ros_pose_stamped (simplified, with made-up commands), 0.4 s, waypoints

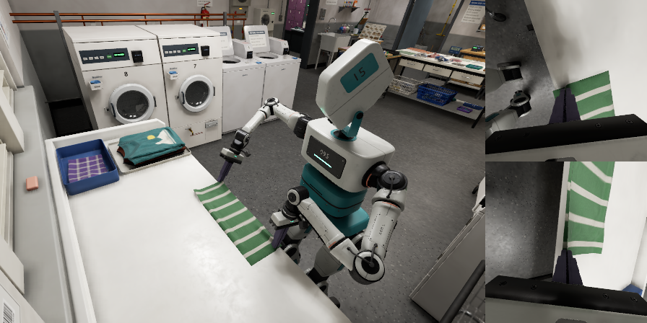R 434 -381 869, 54 17 -82, 83 8 56, 2. L 395 92 872, 20 -3 -98, 98 0 20, 3. Base. Camera 867 590 1731, -41 -71 -57, -88 46 6
right_pose: {position: {x: 0.4338, y: -0.3810, z: 0.8694}, orientation: {x: 0.628, y: 0.720, z: 0.253, w: 0.154}}
right_gripper: {position: 0.0018}
left_pose: {position: {x: 0.3946, y: 0.0916, z: 0.8716}, orientation: {x: 0.703, y: 0.704, z: 0.061, w: 0.081}}
left_gripper: {position: 0.0027}
base: {forward: 0.0000, left: 0.0000, turn_left: 0.000}

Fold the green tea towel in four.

right_pose: {position: {x: 0.4301, y: -0.3817, z: 0.8727}, orientation: {x: 0.627, y: 0.720, z: 0.254, w: 0.154}}
right_gripper: {position: 0.0218}
left_pose: {position: {x: 0.3880, y: 0.0905, z: 0.8736}, orientation: {x: 0.706, y: 0.704, z: 0.039, w: 0.064}}
left_gripper: {position: 0.0217}
base: {forward: -0.0002, left: 0.0000, turn_left: 0.000}
